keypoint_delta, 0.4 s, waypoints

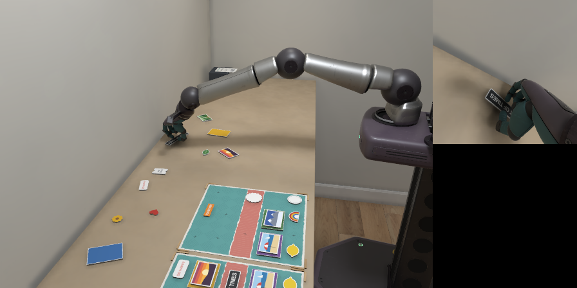R -166 651 1350, 14 97 20, -82 0 58, 11, tips 18 28 107, 18 65 108, 6 44 66, -10 42 59, -22 41 53. Base. Camera 1439, -1 45 90, 100 2 0

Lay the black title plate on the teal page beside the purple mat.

R518482450489497526504497507t500502498i501496498m500500500r500500500l500499501
